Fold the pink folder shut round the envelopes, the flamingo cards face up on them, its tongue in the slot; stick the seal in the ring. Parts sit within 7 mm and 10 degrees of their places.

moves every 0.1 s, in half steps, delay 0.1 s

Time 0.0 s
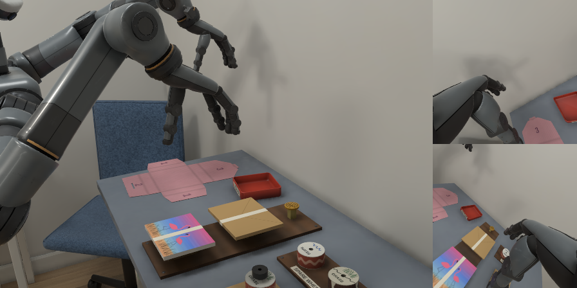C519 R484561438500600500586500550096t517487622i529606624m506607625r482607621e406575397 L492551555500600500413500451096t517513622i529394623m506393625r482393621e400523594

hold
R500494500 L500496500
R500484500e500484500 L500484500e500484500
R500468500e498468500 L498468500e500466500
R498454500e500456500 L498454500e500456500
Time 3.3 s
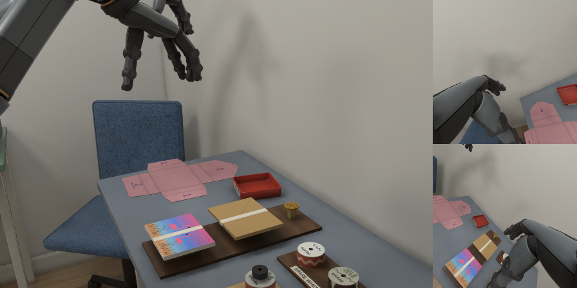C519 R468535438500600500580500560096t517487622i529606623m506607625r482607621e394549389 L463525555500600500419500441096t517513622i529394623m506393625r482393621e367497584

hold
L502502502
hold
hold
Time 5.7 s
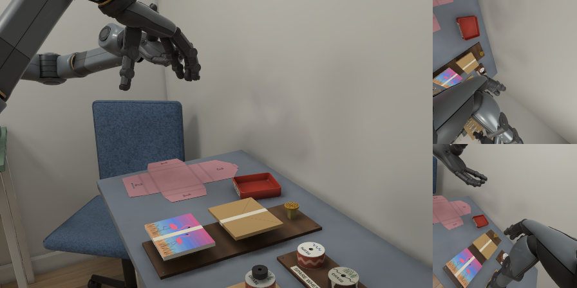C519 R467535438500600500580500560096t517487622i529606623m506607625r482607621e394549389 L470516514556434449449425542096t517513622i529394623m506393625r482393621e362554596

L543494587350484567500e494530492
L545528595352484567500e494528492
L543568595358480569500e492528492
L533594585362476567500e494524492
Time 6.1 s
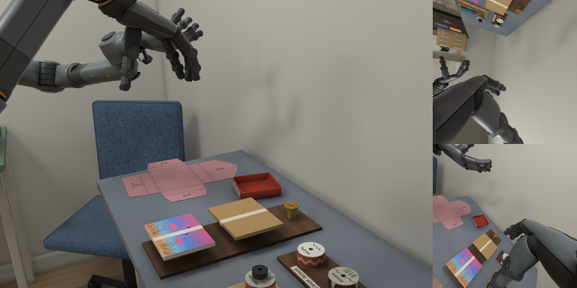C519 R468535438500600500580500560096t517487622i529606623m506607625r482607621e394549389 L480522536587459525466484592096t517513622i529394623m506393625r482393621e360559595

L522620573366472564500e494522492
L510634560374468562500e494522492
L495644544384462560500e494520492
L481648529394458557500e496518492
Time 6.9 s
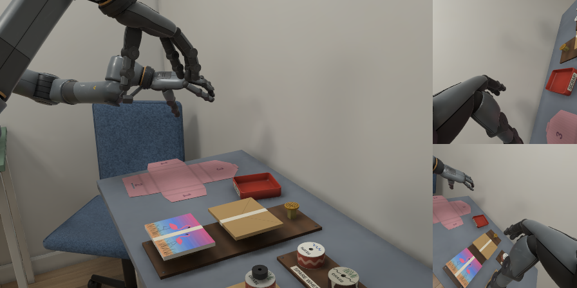C519 R467535438500600500580500560096t517487622i529606623m506607625r482607621e394549389 L474580552546584530411542517096t517513622i529394623m506393625r482393621e358567592

L448592498455458539500e496512494
L450576500465462535500e496510494
L456558499473468529500e498508494
L464544497481474523500e498508494
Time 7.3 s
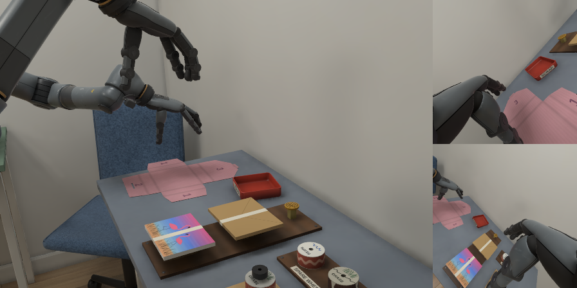C519 R467535438500600500580500560096t517487622i529606623m506607625r482607621e394549389 L461601550511599507404513476096t517513622i529394623m506393625r482393621e356571591

L474532497487480516500e500506496
L484518499492488510500e502502498
L492508500496494506500
hold
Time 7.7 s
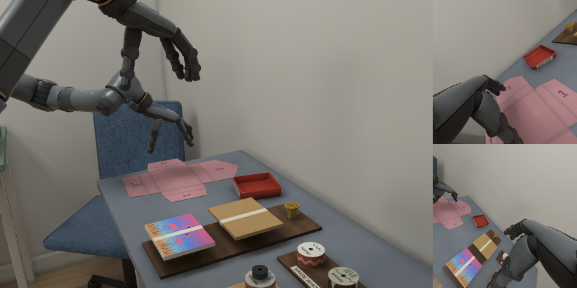C519 R468535438500600500580500560096t517487622i529606623m506607625r482607621e394550389 L457606550502600500406502466096t517513622i529394623m506393625r482393621e356571590

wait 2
R502502500
R508508504502502500500
R520518509504504502500
R537530515504508502500e514508508
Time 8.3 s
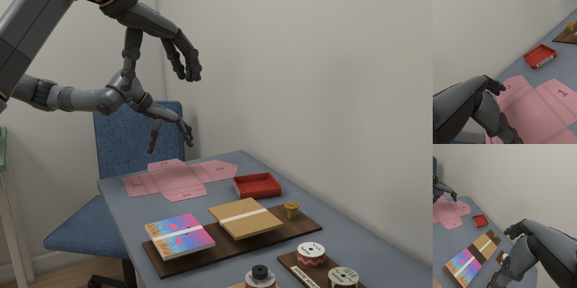C519 R469537439500600501581499559096t517487622i529606623m506607625r482607621e395550389 L457606550502600500406502466096t517513622i529394623m506393625r482393621e356571590

R549542520504510502500e518512509
R559556524506514502500e518514511
R565568530506514502500e518514511
R567578534504514502500e525516515
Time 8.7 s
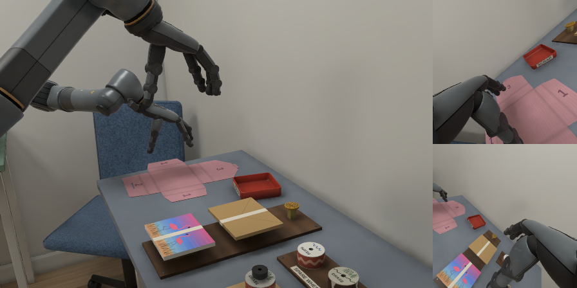C519 R480547443498600505586499552096t517487622i529606623m506607625r482607621e399552391 L457606550502600500406502466096t517513622i529394623m506393625r482393621e356571590

R567588540504514500500e523518515
R565596542502514498500e523520517
R559600544498512496500e523520517
R549600544498508496500e523518517
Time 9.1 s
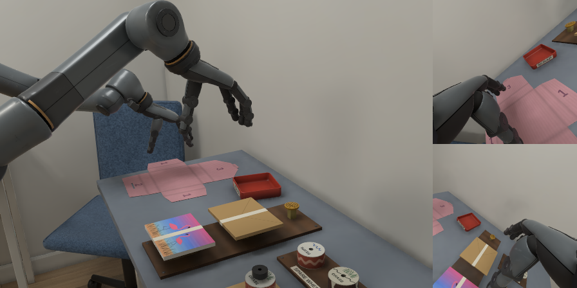C519 R493563451497600507590499544096t517487622i529606623m506607625r482607621e403554394 L457606550502600501406502466096t517513622i529394623m506393625r482393621e356571590

R539596543496506496500e519516515
R531590539496504494500
R523580535496500494500
R513568532496498494500
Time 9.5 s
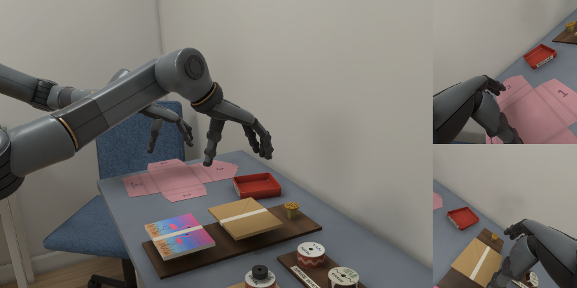C519 R502584459499600504592499539096t517487622i529606623m506607625r482607621e408558398 L457606550502600501406502466096t517513622i529394623m506393625r482393621e356571590

R509554526e508506508
R505536518498498496500e506500504
R502520508
hold
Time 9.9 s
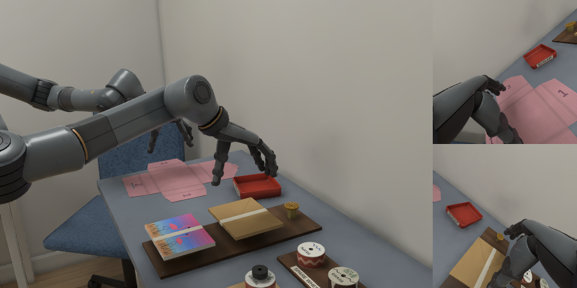C519 R505596465502600501591497540096t517487622i529606623m506607625r482607621e410559400 L457606550502600500406502466096t517513622i529394623m506393625r482393621e356571590

hold
hold
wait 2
Rt500496499i501505498m500502499r500501500
Rt500488495i501513493m500509495r499506497
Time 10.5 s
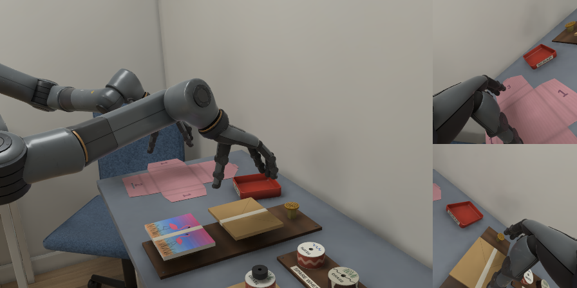C519 R505597465503600501591497541096t517486622i529607623m506607624r482607621e410559400 L457606550502600500406502466096t517513622i529394623m506393625r482393621e356571590

Rt500481489i502519487m500517489r499511493
Rt500481487i502518486m500518487r498519486
Rt500487489i501512489m500511491r498514489
Ri501506493m500509493
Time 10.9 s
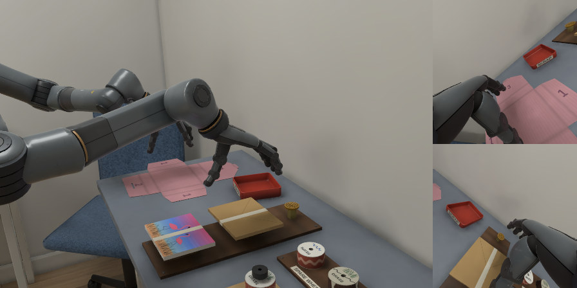C519 R505597465503600501591497541096t517465609i532627609m506626612r480625609e410559400 L457606550502600500406502466096t517513622i529394623m506393625r482393621e356571590

Rm500505496r499506495
Ri500501499
R498506502t500503502i500497503m500496504r500497503 L500504500
R498528502t500506507i499491508m500490509 L500524500
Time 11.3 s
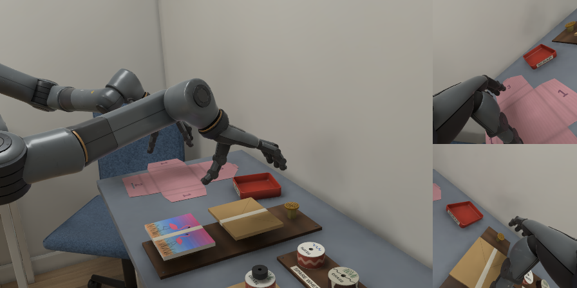C519 R505597465503600501591497541096t517464607i532629607m506630609r480629606e410560400 L457606550502600500406502466096t517513622i529394623m506393625r482393621e356572590

R498550502t500509508i499494505m500497502r501495504 L500544498502502500500
R500554500t500510506i500494504m500495502r501494504 L500548500
R500542500t500502502i500498502m500496503r500497502 L498538500
R500520500t500505503i500498501m500498501r500497503 L498518502
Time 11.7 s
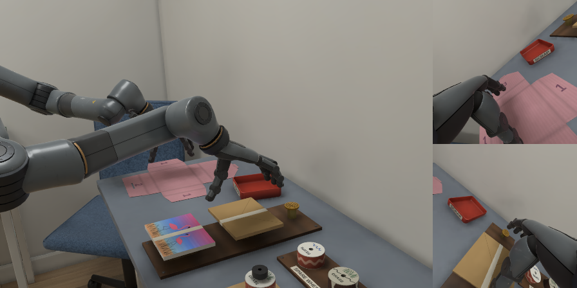C519 R505606465503600501591497540096t517473615i531621613m506624613r480622611e409563401 L457614550502600501406502466096t517513622i529394623m506393625r482393621e355574589

R498506500t500516507i500491504m500496501r500498502 L498506500
Rt500500499i500498501m500499501
Rt500502501i500498501m500498501
Rt500512505i500493503m500495502
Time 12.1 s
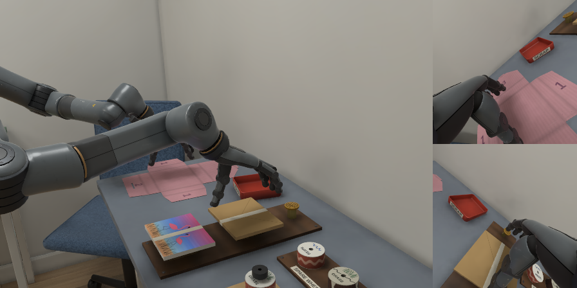C519 R504608465503600501591497540096t517478617i530617616m506620616r481620613e408564401 L457615550502600501406502466096t517513622i529394623m506393625r482393621e355575589

Rt500527508i499486505m500491502
Rt500522506i500489504m500493502 L500504500
Rt500483492i501508497m500504500r500499501 L502526500
Rt500473491i501514496m500508499r500500499 L504548498
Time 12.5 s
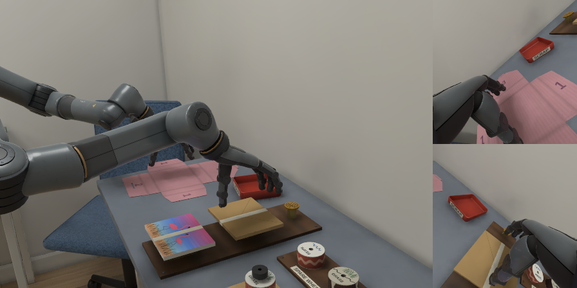C519 R504608465503600501591497540091t517501625i529605620m506612618r481620613e408564401 L457616550502600501406502466096t517513622i529394623m506393625r482393621e355575589

Rt500477491i501511496r500500499 L504552500
Rr500501500 L502542498
L502530500e498504496
L502520500
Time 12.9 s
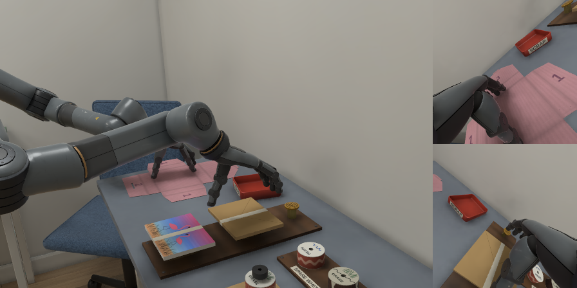C519 R505608465503600501591497540096t517475616i530618616m506620617r481620613e408564401 L458627549502600501406502466096t517513622i529394623m506393625r482393621e354578586

L500510500
Rt500498499
hold
hold
L500502488498498500500
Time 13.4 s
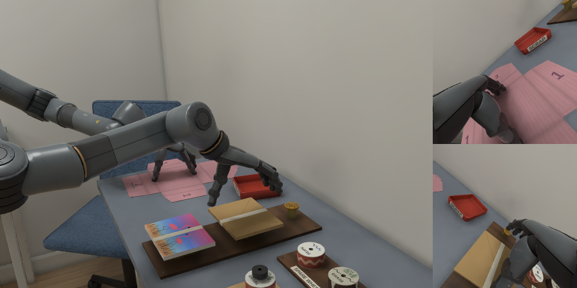C519 R504608465503600501591497540096t517475616i530619615m506620617r481620613e408564401 L458628549502600501406502466096t517513622i529394623m506392624r482393621e354578586

L499502474498492500500
L499502462500488500500
L499502456500488500500
L499502454500488500500m500502501
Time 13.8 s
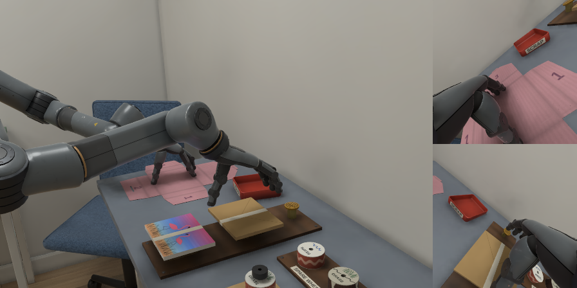C519 R504608465503600501591497540096t517475616i530619615m506620617r481620613e408564401 L457628543502600501408502460096t517513622i529394623m506392624r482393621e356580581

L499502456500486500500
L499502456500486500500
L499502458500488500500
L499502466500490500500
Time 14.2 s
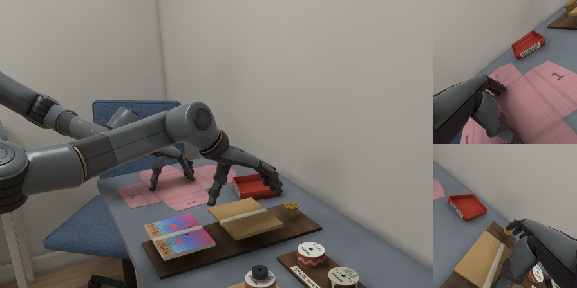C519 R504608465503600501591497540096t517475616i530619615m506620617r481620613e408564401 L457628534502600501413503451096t516513622i529394623m506392625r482393621e359581573

L499500474500492500500t501500500m500502500
L500488486500498500500e508492496
L498472496500504500500m500502500
L490452506500512498500
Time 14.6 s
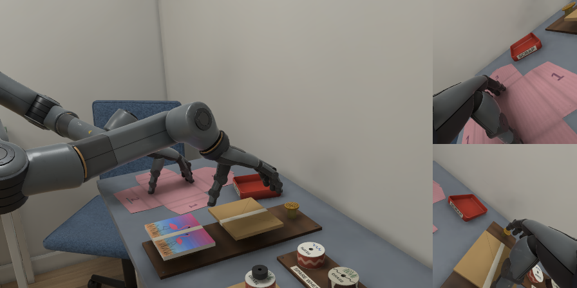C519 R505608465503600501591497540096t517475616i530619615m506620617r481620613e408564401 L457625530502600502414503450096t517513622i529394623m506394625r482393621e361580572

L479444517500518498500m500499500
L455458533500520498500
L436480548500522498500e439506578
L424492557502522496500e425504583
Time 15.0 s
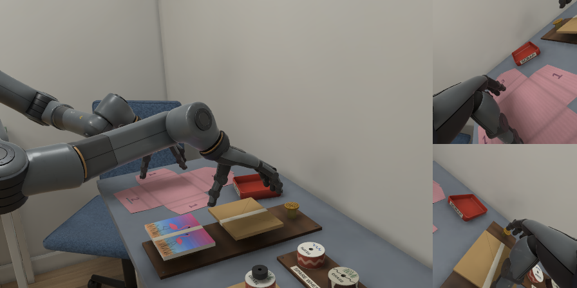C519 R505608465503600501591497540096t517475616i530619615m506620617r481620613e408564401 L448617536505600501407505463096t517513622i529394623m506393625r482393621e353580584

L424496557502520498500
L424498557500520498500
R500500500 L426498554500520498500
L430498550502520498500
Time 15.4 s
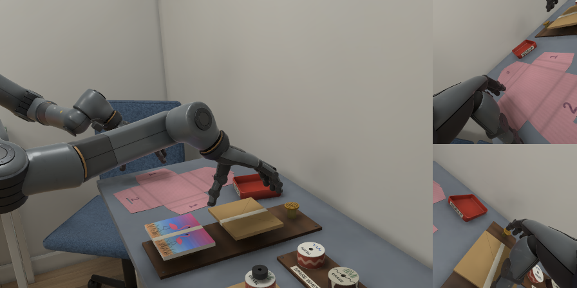C519 R505608465503600501591497540096t517475616i530619615m506620617r481620613e408564401 L432616549508600501403508477096t517513622i529394623m506393625r482393621e333580599

L435498546502518500500e422474551
L447498538500514500500
L463500527500510500500
L480500515
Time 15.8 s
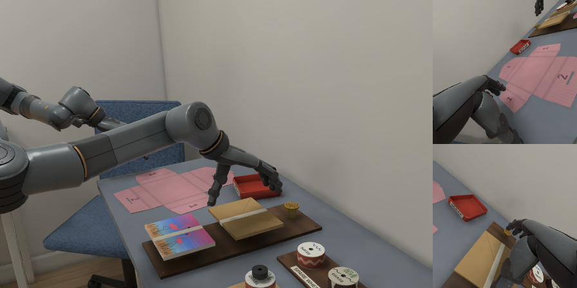C519 R504608465503600501591497540096t517475616i530619615m506620617r481620613e408564401 L421616557509600501401509488096t517513622i529394623m506393625r482393621e319575608

hold
hold
hold
hold
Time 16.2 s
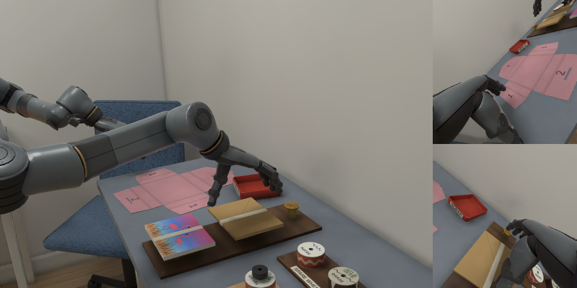C519 R504608465503600501591497540096t517475616i530619615m506620617r481620613e408564401 L420616557509600501401509489096t517513622i529394623m506393625r482393621e318575608

hold
Lm500504500
Lm500524497r501516502
Lm500551480r504543493
Li500501500m500552461r505561466
Lm500533458r503546448
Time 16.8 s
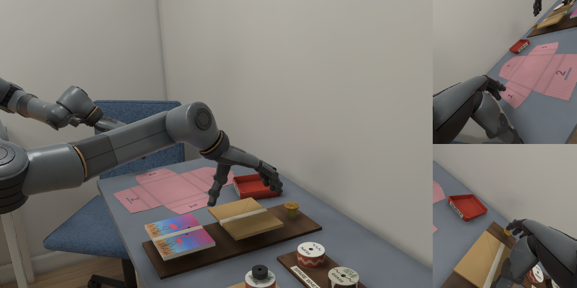C519 R505608465503600501591497540096t517475616i530619615m506620617r481620613e408564401 L420616557509600501401509489088t517513622i529394623m506422620r484414622e318575608

Lm500513475r501521456
Lm500503491
Lm500502494r500500493
hold
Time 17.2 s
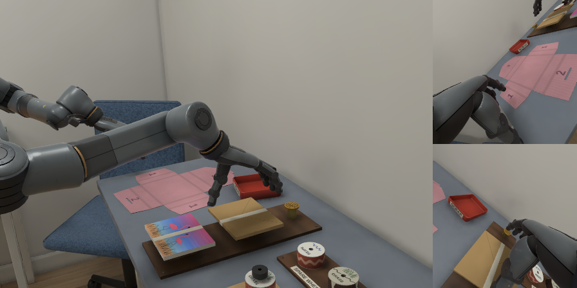C519 R504608465503600501591497540096t517475616i530619615m506620617r481620613e408564401 L420616557509600501401509489071t517513622i529395624m506456579r487460568e318575608

hold
Lm500500499
hold
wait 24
R504522498500502500500 Lt500495501i500503501
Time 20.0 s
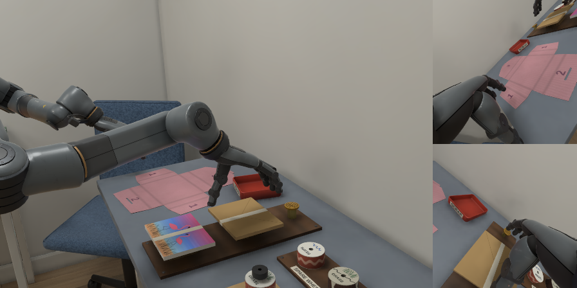C519 R504608465503600501591497540096t517475616i530619615m506620617r481620613e408564401 L420616557509600501401509489070t517513622i529395624m506456575r487460567e318575608

R508544496 Lt500487502i499512502
R508548498 Lt499484499i498516499
R508542498 Lt500486495i499513497
R504532496 Lt500488488i499510490
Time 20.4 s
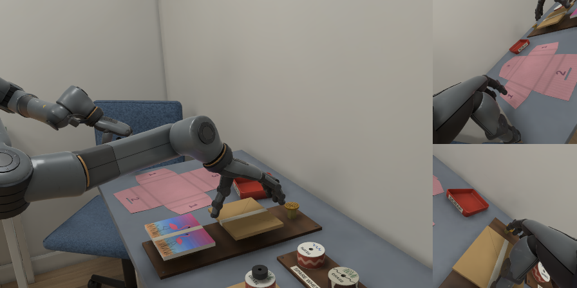C519 R506617464502600501592497539096t517475616i530619615m506620617r481620613e409567403 L420616557509600501401509489045t517496622i527412623m506456575r487460567e318575608

R502522498 Lt500488486i499511486
R502512498 Lt500490490i499511489
Lt500498500i500502500
Lt500491498i499508498m500500498r500500498
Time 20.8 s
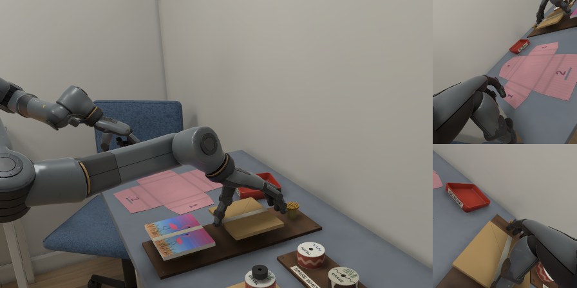C519 R507620464503600501592497539096t517475616i530619615m506620617r481620613e408569404 L420616557509600501401509489027t517484609i527423611m506456575r487460567e318575608

Lt500498498i500502497m500500501r500501500
Rt500499500m500499501r500498501 Lt500500497i500500496m500500501
Rt500505501i500496503m500494503r501493504 Lt500499498i500501498m500500501r500500501
Rt500505501m500494503 Lt500501500i500499500
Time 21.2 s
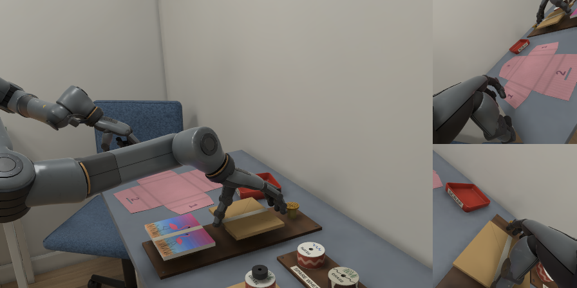C519 R507620464503600501592497539096t517475616i530618616m506618618r481618615e408569404 L420616557509600501401509489023t517481607i526426608m506456575r487460567e318575608

Ri499495503m500495503r501494503
Rt500504502i499495503m500496503r500495503 Li500499501
Rt500504503i499495503m500496503r500496503
Ri500496503m500495503r500496502
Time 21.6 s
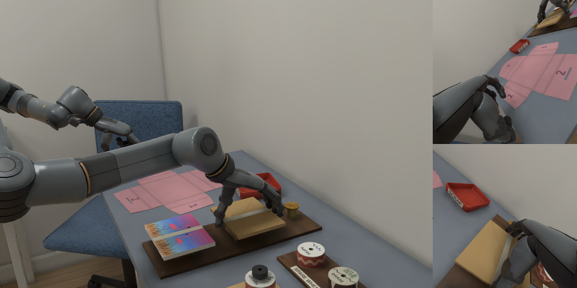C519 R507620464503600501592497539096t517481618i530612620m506612622r482611619e408569404 L420616557509600501401509489024t517482608i526426609m506456575r487460567e318575608

Rt500501501i500497502m500495502r501495502
Rt500494497i500500499m500494502r500499500
Rt500498499i500495502m500499500
Rt500507503i499493503r500499500
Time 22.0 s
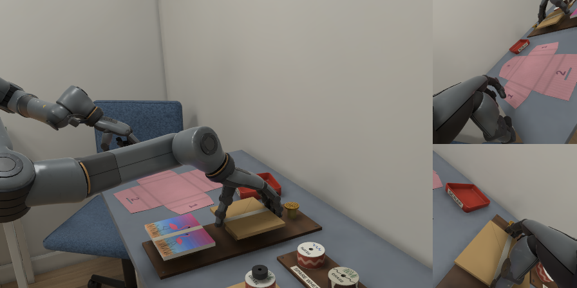C519 R507620464503600501592497540096t517477617i529610621m506608624r482609620e408569404 L420616557509600501401509489024t517482608i526426609m506456575r487460567e318575608

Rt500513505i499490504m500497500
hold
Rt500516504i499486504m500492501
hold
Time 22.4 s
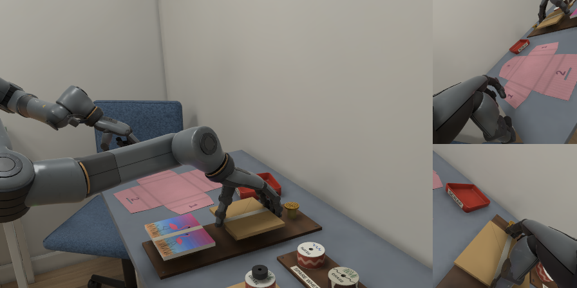C519 R507620464503600501592497539096t517481619i529608623m506607624r482608620e408569404 L420615557509600501401509489024t517482608i526426609m506456575r487460567e318575608

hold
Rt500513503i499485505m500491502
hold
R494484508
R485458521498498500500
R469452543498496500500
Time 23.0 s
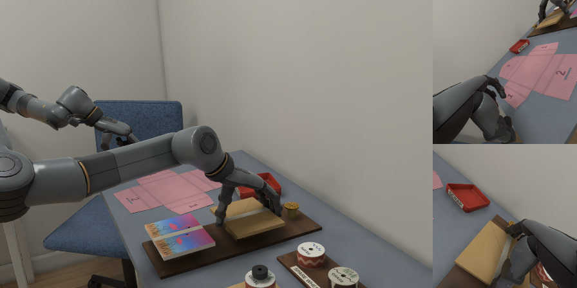C519 R506618465502600501592497540096t517482619i529608623m506608624r482609620e408567403 L420616557509600501401509489024t517482608i526426609m506456575r487460567e318575608

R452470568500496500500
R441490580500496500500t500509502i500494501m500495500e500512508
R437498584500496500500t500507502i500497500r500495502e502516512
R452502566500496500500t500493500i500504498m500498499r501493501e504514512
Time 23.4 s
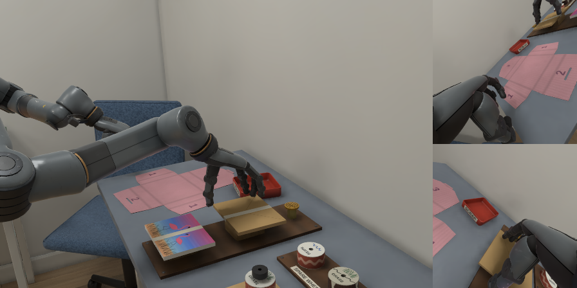C519 R495612479503600500590497542082t517497623i528592627m506598625r482607620e409569404 L420615557509600501401509489024t517482608i526426609m506456575r487460567e318575608

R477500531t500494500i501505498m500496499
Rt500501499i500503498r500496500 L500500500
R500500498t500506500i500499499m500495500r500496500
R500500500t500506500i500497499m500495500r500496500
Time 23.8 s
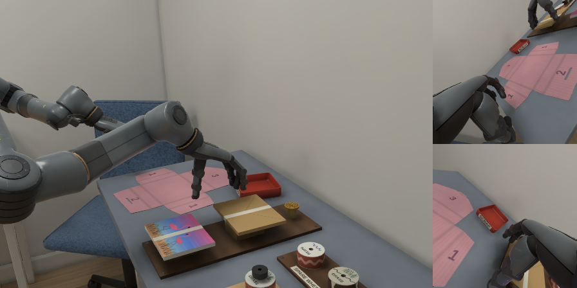C519 R491612485503600500590497544083t517495624i528595625m506593624r483600621e409570405 L420616557509600501401509489024t517482608i526426609m506456575r487460567e318575608

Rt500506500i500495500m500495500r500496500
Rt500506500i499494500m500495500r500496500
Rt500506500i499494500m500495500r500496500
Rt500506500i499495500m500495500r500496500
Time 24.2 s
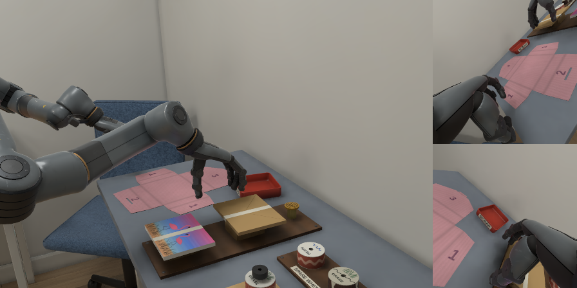C519 R491612486503600500590497544069t517502623i527589625m506587624r483595621e409570405 L420616557509600501401509489024t517482608i526426609m506456575r487460567e318575608

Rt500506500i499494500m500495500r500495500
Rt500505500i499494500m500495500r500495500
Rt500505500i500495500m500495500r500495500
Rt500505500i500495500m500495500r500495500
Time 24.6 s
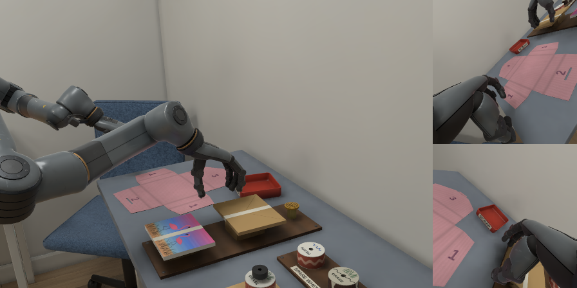C519 R491612485503600500590497544057t517508623i527583625m506582625r484589621e409570405 L420616557509600501401509489024t517482608i526426609m506456575r487460567e318575608

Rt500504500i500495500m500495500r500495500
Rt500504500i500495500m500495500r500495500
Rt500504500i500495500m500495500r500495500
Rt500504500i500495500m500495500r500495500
